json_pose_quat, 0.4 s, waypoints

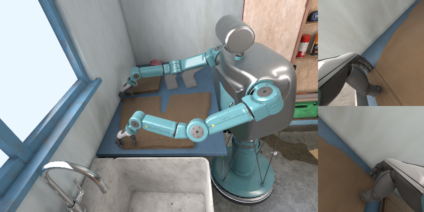R 741 -372 866, 2 -1 -100, 98 -18 2, 55, tips 15 12 124, 21 81 125, 4 82 125. L 733 77 867, 2 0 -100, -97 25 -2, 55, tips 15 -11 124, 21 -81 125, 4 -82 125. Base. Camera 512 797 1634, 1 -79 -61, -98 12 -17
{"right": {"position": [0.741, -0.372, 0.866], "rotation": [0.008, 0.768, 0.640, 0.005], "gripper": 0.055, "thumb": [0.015, 0.012, 0.124], "index": [0.021, 0.081, 0.125], "middle": [0.004, 0.082, 0.125]}, "left": {"position": [0.733, 0.077, 0.867], "rotation": [0.007, -0.614, 0.789, -0.007], "gripper": 0.055, "thumb": [0.015, -0.011, 0.124], "index": [0.021, -0.081, 0.125], "middle": [0.004, -0.082, 0.125]}, "base": [0.000, 0.000, 0.000]}

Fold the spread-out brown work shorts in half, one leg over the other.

{"right": {"position": [0.741, -0.372, 0.863], "gripper": 0.047, "thumb": [0.015, 0.017, 0.124], "index": [0.021, 0.076, 0.125], "middle": [0.004, 0.077, 0.125]}, "left": {"position": [0.733, 0.077, 0.864], "gripper": 0.046, "thumb": [0.015, -0.017, 0.124], "index": [0.021, -0.076, 0.125], "middle": [0.004, -0.077, 0.125]}}
